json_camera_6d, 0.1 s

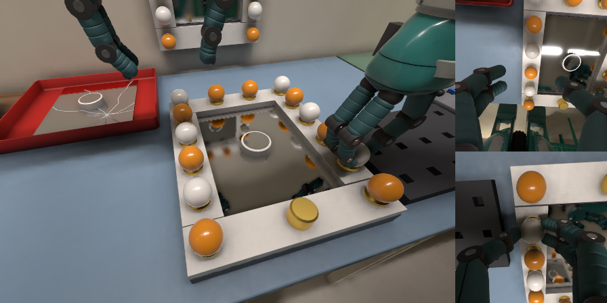R 173 -3 253, -3 70 71, -96 17 -21, 23, tips 0 -20 144, 12 20 146, -12 20 146. L -61 -101 199, 0 70 72, 96 -19 19, 64, tips 0 41 145, 12 -40 146, -12 -40 146. Base. Head -9 46. Camera 243, 0 -70 -72
{"right": {"position": [0.173, -0.003, 0.253], "rotation": [0.267, 0.690, -0.673, -0.963, 0.171, -0.207], "gripper": 0.023, "thumb": [0.000, -0.020, 0.144], "index": [0.012, 0.020, 0.146], "middle": [-0.012, 0.020, 0.146]}, "left": {"position": [-0.061, -0.101, 0.199], "rotation": [-0.272, -0.691, 0.669, 0.962, -0.195, 0.190], "gripper": 0.064, "thumb": [0.000, 0.041, 0.145], "index": [0.012, -0.040, 0.146], "middle": [-0.012, -0.040, 0.146]}, "base": [0.000, 0.000, 0.000], "head": [-0.160, 0.799]}

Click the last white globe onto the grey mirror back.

{"right": {"position": [0.173, -0.001, 0.255], "rotation": [0.268, 0.690, -0.672, -0.963, 0.172, -0.208], "gripper": 0.008, "thumb": [0.000, 0.007, 0.131], "index": [0.012, -0.002, 0.137], "middle": [-0.012, -0.003, 0.136]}, "left": {"position": [-0.061, -0.101, 0.199], "rotation": [-0.272, -0.692, 0.668, 0.962, -0.196, 0.189], "gripper": 0.064, "thumb": [0.000, 0.041, 0.145], "index": [0.012, -0.041, 0.146], "middle": [-0.012, -0.041, 0.146]}, "base": [0.000, 0.000, 0.000], "head": [-0.160, 0.798]}
